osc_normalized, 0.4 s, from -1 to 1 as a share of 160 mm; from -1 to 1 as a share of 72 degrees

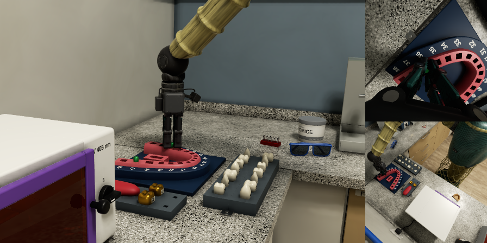R 903 -212 60, 0 -1 -100, -79 61 0, 8. Base. Camera 117 578 380, 67 -71 -23, -72 -69 2

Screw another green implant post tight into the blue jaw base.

[0.000, 0.000, 0.000, 0.005, -0.001, -0.003, 0.66, 0.000, 0.000, 0.000]
